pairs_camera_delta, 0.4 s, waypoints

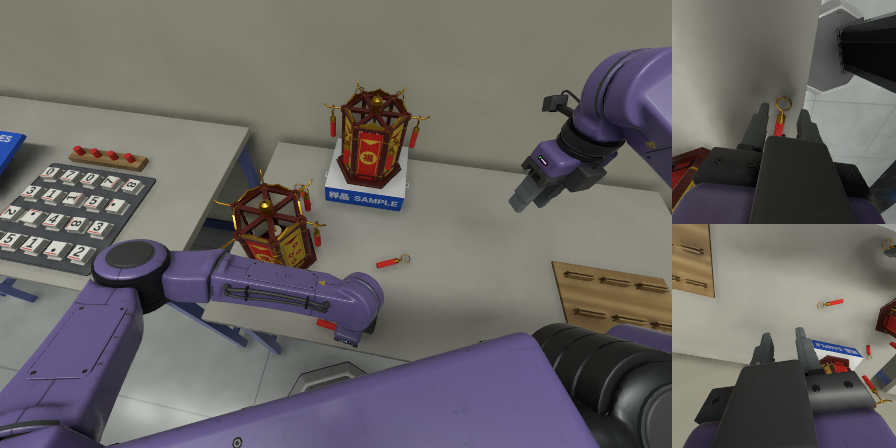R 342 -42 493, 0 54 84, -97 20 -13, 33. L 33 239 637, 0 54 84, -31 80 -51, 42. Base. Head -14 57. Camera 714, 0 -54 -84

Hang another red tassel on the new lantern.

R: position x=+0 y=+0 z=+0 | L: position x=-1 y=+19 z=+29 | base forward=+0 left=+0 turn_left=+0.0 | head pan=+0.1 tilt=+0.0
